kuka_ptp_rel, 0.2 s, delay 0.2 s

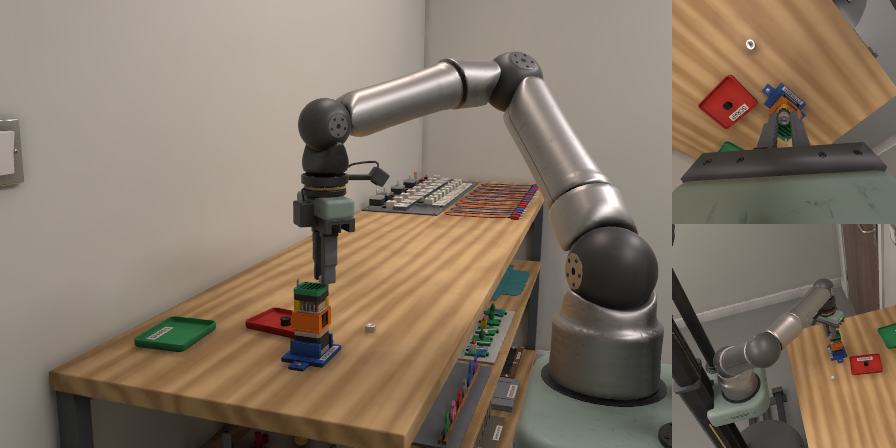R joints 61 50 96 118 -51 77 -171, 442 39 128, 0 0 -100, -71 70 0, 17. Torso joints 432. Camera 59 998 414, 35 -92 -20, -93 -36 0

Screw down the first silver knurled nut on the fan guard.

PTP_REL {A1 -0.20, A2 0.82, A3 0.37, A4 0.03, A5 -0.68, A6 0.67, A7 12.05}
GRIP(0.0)
